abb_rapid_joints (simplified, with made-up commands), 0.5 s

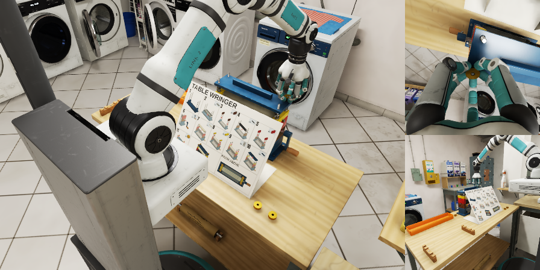R joints 7 40 84 0 55 -58, 671 -71 261, 0 0 -100, 63 78 0, 22, tips 0 -18 146, 18 -5 146, 12 16 146, -11 16 147, -18 -6 146. Torso joints 817. Base. Camera -221 -429 879, 56 50 -67, 66 -75 -1
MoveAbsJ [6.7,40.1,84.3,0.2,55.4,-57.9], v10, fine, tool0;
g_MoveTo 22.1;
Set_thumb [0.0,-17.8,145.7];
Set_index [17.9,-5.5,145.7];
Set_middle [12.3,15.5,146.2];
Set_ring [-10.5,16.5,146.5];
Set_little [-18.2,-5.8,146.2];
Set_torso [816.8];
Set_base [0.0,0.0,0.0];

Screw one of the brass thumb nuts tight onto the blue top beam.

MoveAbsJ [6.6,40.4,83.8,0.3,55.7,1.9], v10, fine, tool0;
g_MoveTo 7.5;
Set_thumb [0.0,0.4,134.7];
Set_index [-9.1,1.4,127.6];
Set_middle [-9.8,-5.6,127.0];
Set_ring [6.7,-9.3,125.5];
Set_little [8.7,7.7,126.5];
Set_base [0.0,0.2,0.0];
